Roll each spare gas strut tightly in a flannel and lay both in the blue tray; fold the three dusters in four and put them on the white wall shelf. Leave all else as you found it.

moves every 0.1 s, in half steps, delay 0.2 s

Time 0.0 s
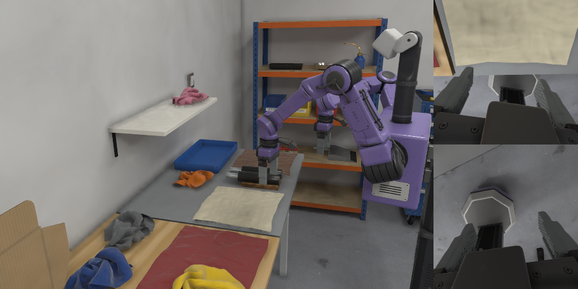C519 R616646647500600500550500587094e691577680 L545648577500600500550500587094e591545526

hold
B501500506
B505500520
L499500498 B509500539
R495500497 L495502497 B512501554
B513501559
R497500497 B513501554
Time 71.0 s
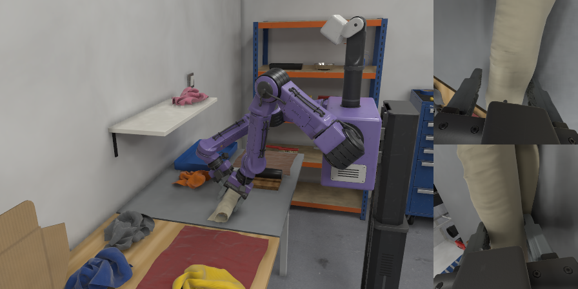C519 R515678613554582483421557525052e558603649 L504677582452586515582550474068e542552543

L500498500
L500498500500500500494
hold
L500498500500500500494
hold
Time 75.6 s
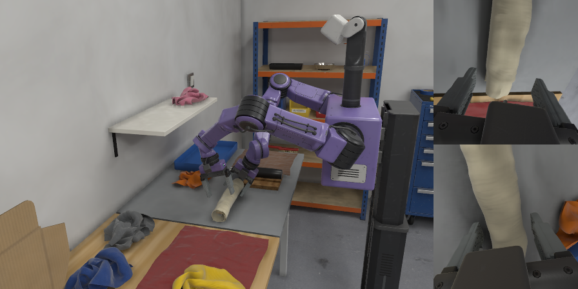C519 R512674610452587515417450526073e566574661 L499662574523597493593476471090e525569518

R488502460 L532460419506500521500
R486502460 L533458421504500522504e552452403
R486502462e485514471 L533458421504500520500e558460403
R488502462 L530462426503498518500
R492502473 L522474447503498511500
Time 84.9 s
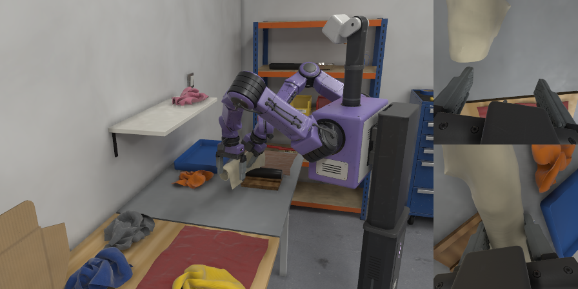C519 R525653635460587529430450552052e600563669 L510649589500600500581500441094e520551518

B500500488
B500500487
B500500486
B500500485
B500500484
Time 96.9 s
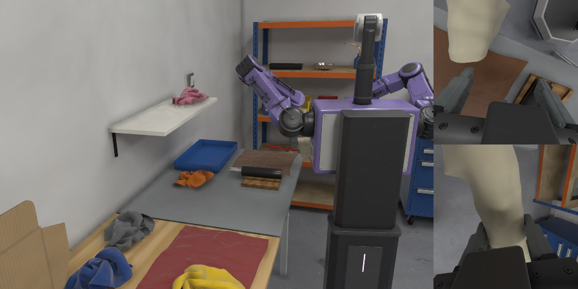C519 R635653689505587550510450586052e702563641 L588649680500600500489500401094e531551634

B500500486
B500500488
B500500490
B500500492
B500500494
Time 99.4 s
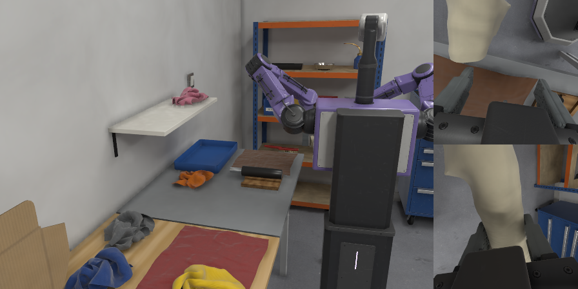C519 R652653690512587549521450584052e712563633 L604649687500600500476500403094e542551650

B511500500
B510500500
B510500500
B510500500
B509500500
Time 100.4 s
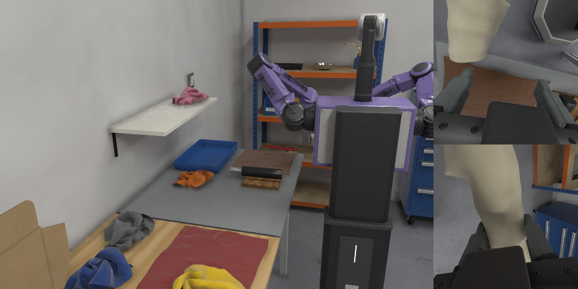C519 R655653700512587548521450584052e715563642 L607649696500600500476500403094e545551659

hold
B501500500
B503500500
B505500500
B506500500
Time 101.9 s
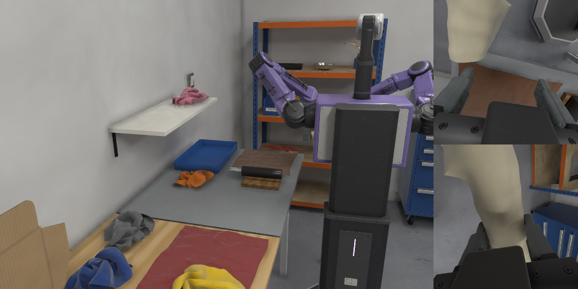C519 R657653709512587548521450584052e717563652 L609649706500600500476500403094e547551669

B507500500
B505500500
B503500500
hold
B501500500
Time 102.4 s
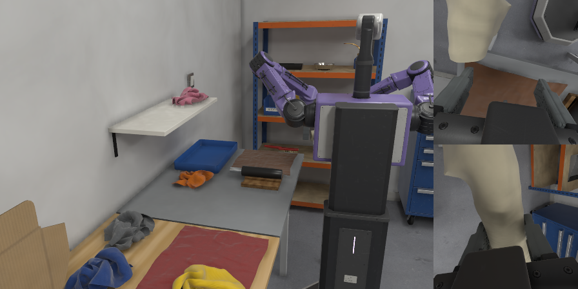C519 R658653713512587548521450584052e718563656 L610649710500600500476500403094e548551673

B502500500
B504500500
B505500500
B506500500
B507500500
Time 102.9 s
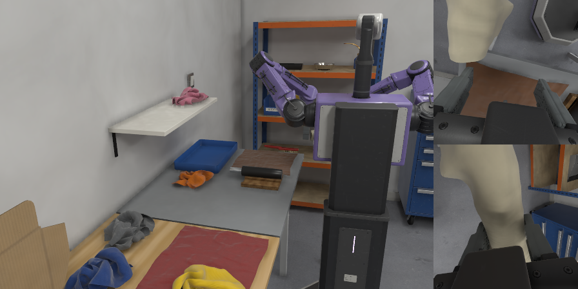C519 R658653714512587549521450584052e718563657 L611649711500600500476500403094e548551674

B509500500
B510500500
B510500500
B510500500
B510500500
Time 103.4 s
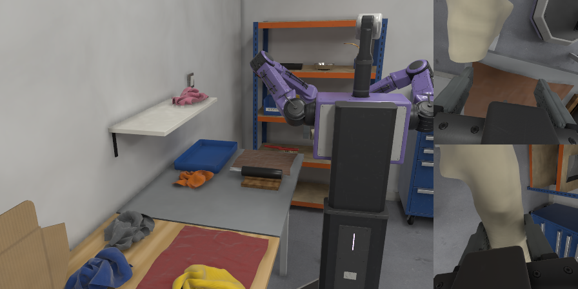C519 R660653718512587548521450584052e719563661 L612649715500600500476500403094e549551678

B510500500
B510500500
B509500500
B508500500
B506500500
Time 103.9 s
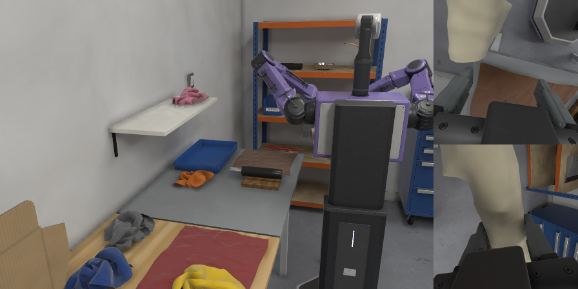C519 R661653724512587548521450584052e721563666 L613649720500600500476500403094e551551683

B505500500
B503500500
hold
B501500500
B502500500
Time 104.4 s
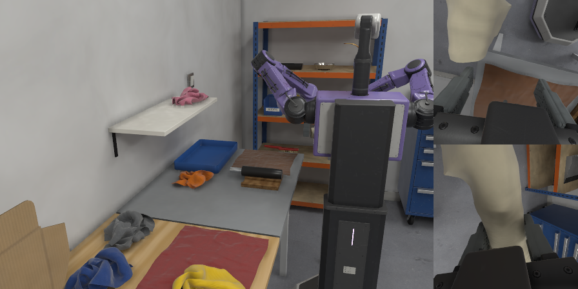C519 R662653726512587548521450584052e721563669 L614649723500600500476500403094e552551686

B504500500
B505500500
B506500500
B508500500
B509500500
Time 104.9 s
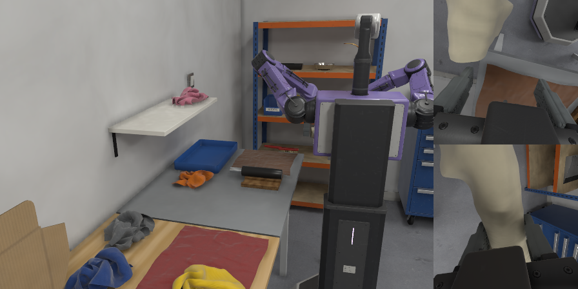C519 R662653728512587548521450584052e722563671 L614649725500600500476500403094e552551688

B510500500
B510500500
B510500500
B510500500
B510500500
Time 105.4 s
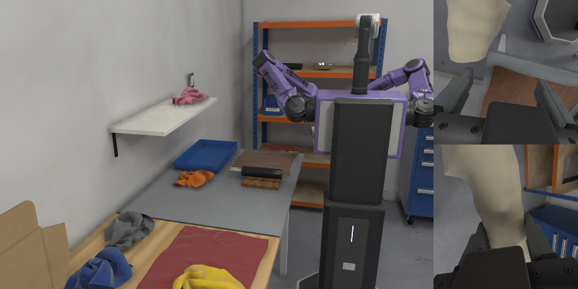C519 R663653733512587548521450584052e723563675 L615649730500600500476500403094e553551692

B510500500
B509500500
B507500500
B506500500
B505500500
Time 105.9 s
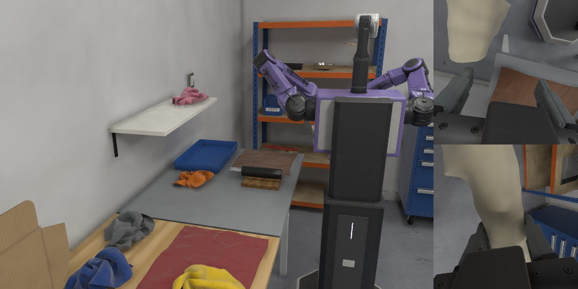C519 R665653738512587548521450584052e724563680 L617649735500600500476500403094e554551697

hold
B501500500
B501500500
B502500500
B504500500
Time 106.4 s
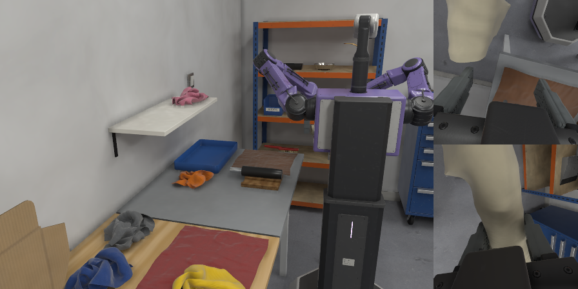C519 R665653739512587548521450584052e725563682 L617649736500600500476500403094e555551699

B506500500
B507500500
B508500500
B509500500
B509500500
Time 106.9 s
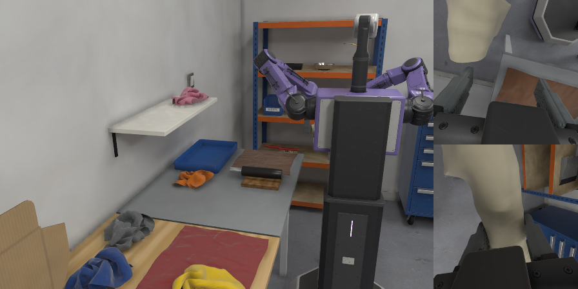C519 R666653742512587548521450584052e725563684 L618649739500600500476500403094e555551702

B510500500
B510500500
B510500500
B510500500
B510500500
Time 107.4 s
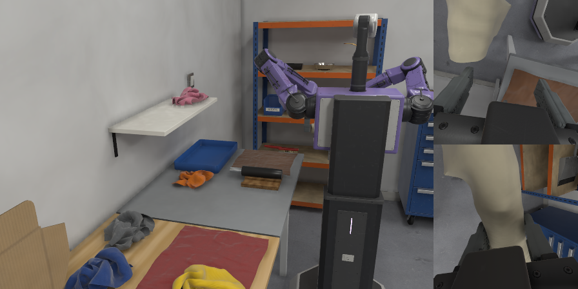C519 R667653747512587548521450584052e727563689 L619649744500600500476500403094e557551706

B509500500
B507500500
B506500500
B504500500
B503500500
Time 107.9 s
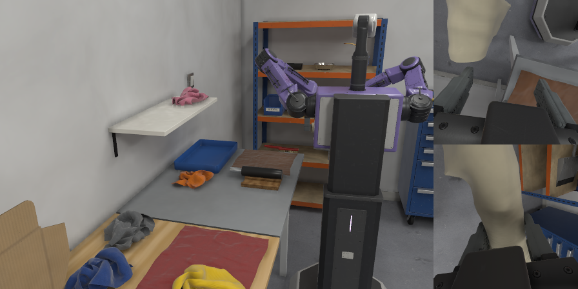C519 R668653751512587548521450584052e728563694 L620649748500600500476500403094e558551711

hold
B501500500
B502500500
B504500500
B506500500
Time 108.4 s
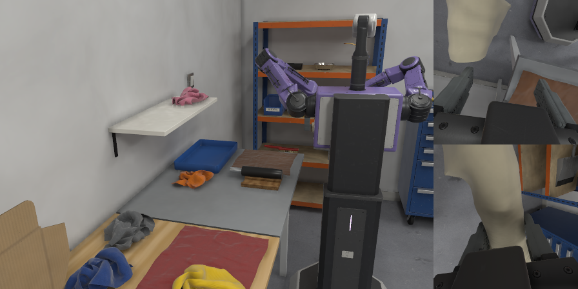C519 R668653752512587548521450584052e728563695 L620649749500600500476500403094e558551713

B507500500
B508500500
B509500500
B510500500
B510500500
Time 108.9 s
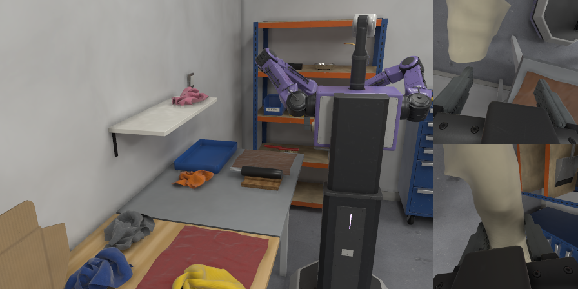C519 R669653756512587548521450584052e729563698 L621649753500600500476500403094e559551716

B510500500
B510500500
B510500500
B509500500
B508500500
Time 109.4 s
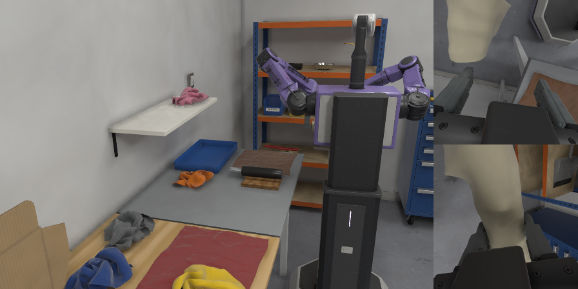C519 R671653761512587548521450584052e730563703 L623649758500600500476500403094e560551721

B507500500
B506500500
B505500500
hold
hold
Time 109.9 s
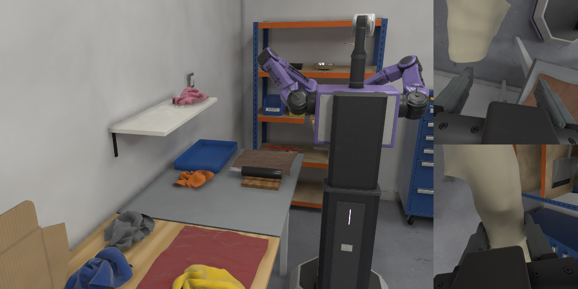C519 R671653765512587548521450584052e731563708 L624649762500600500476500403094e561551725

B501500500
B503500500
B504500500
B505500500
B507500500
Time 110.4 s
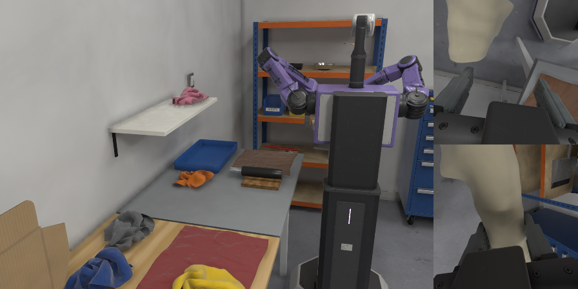C519 R672653766512587549521450584052e732563709 L624649763500600500476500403094e562551726

B509500500
B509500500
B510500500
B510500500
B510500500
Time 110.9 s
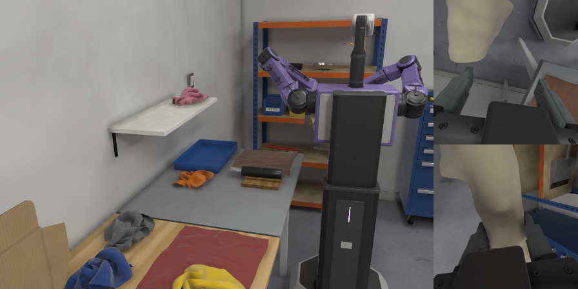C519 R673653770512587548521450584052e733563712 L625649767500600500476500403094e563551730

B510500500
B510500500
B510500500
B509500500
B507500500
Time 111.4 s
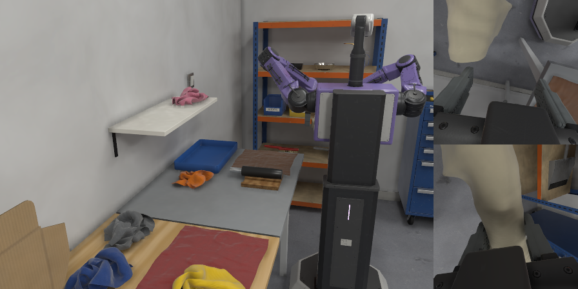C519 R674653775512587548521450584052e734563718 L626649772500600500476500403094e564551735

B506500500
B505500500
hold
hold
B501500500
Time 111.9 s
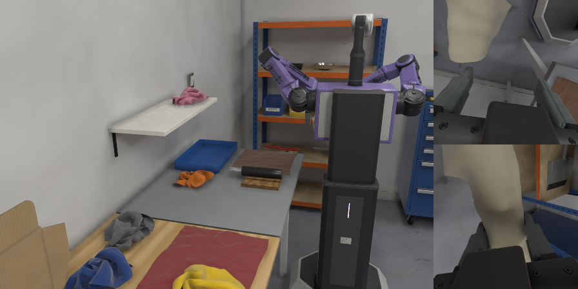C519 R675653778512587548521450584052e735563721 L627649775500600500476500403094e565551738

B503500500
B505500500
B507500500
B509500500
B510500500
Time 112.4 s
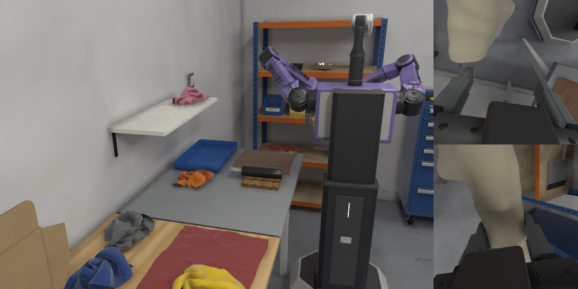C519 R675653780512587549521450584052e735563723 L627649777500600500476500403094e565551740

B510500500
B509500500
B508500500
B507500500
B505500500
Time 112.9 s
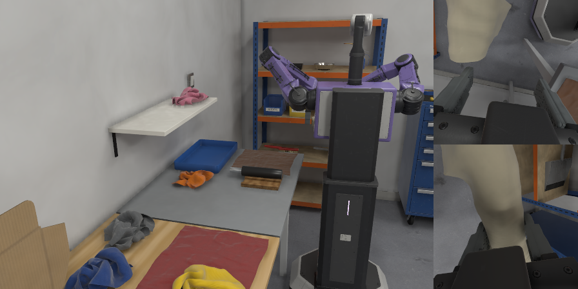C519 R677653785512587548521450584052e736563727 L629649782500600500476500403094e566551744

hold
hold
B500500502
B500500504
B500500507
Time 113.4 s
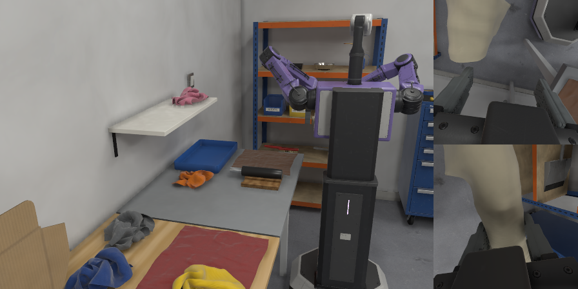C519 R677653786512587548521450584052e737563729 L629649783500600500476500403094e567551747

B500500508
B500500510
R499494498502500499500 B500500511
B500500512
B500500513
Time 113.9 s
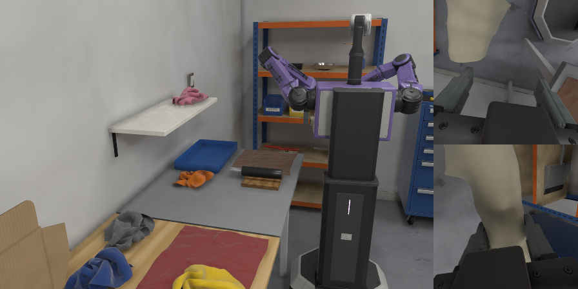C519 R674653787510587549519450585052e735563731 L626649783500600500479500402094e565551745

B500500515
B500500516
B500500517
B500500517
B500500517
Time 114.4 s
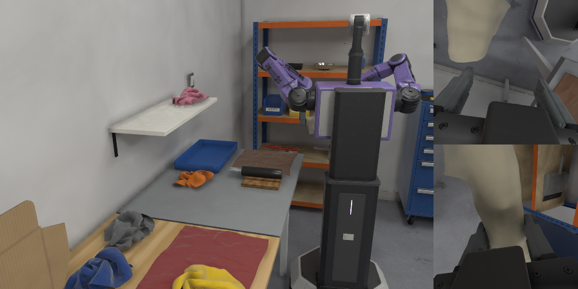C519 R667653788508587550515450585052e732563736 L620649781500600500484500401094e561551740

B500500518
B500500518
B500500518
B500500517
B500500517
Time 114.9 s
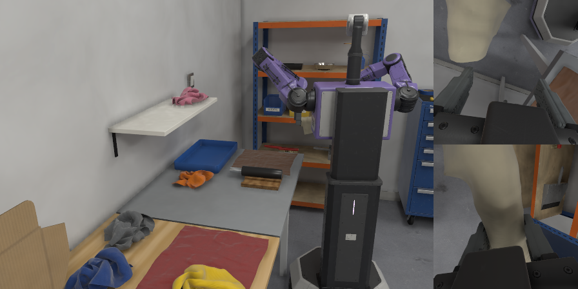C519 R659653789505587550509450586052e727563741 L612649779500600500491500400094e557551734

B500500516
B500500515
B500500514
B500500513
B500500512
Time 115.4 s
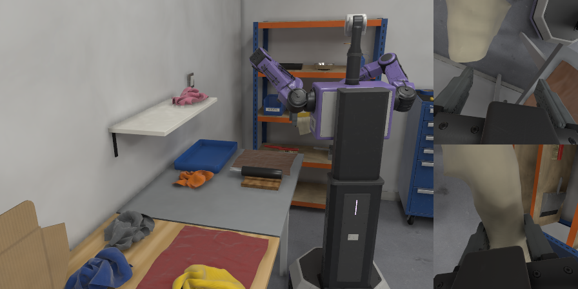C519 R652653789502587550504450586052e722563745 L606649776500600500497500400094e553551728

B500500510
B500500509
B500500507
B500500505
B500500503
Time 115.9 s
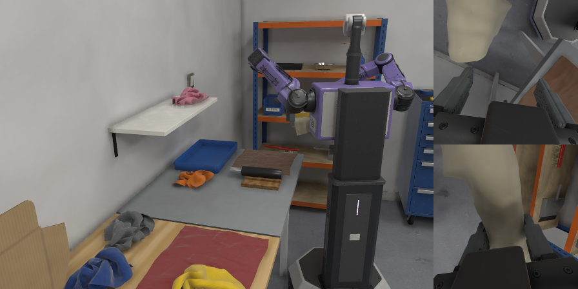C519 R647653789500587550500450587052e719563748 L601649774500600500501500400094e550551724

hold
B500500501
B500500503
B500500505
B500500507
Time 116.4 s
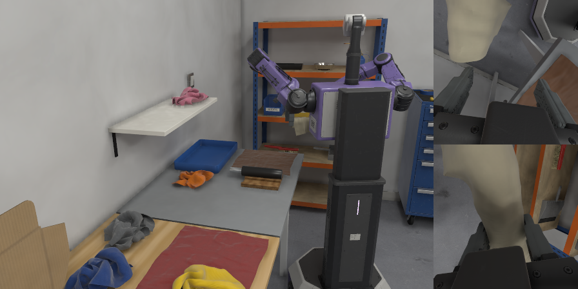C519 R646653789499587550500450587052e718563749 L600649774500600500501500400094e549551722

B500500509
B500500511
B500500512
B500500514
B500500515
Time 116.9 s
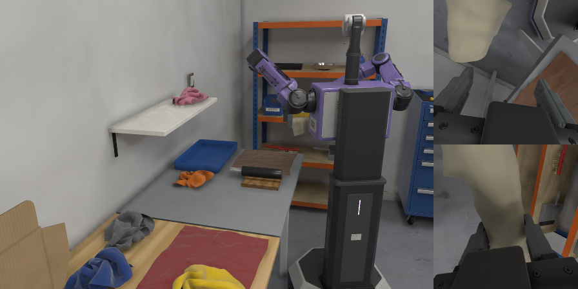C519 R642653789498587550497450586052e716563750 L597649772500600500505500400094e548551720

B500500516
B500500517
B500500518
B500500518
B500500517
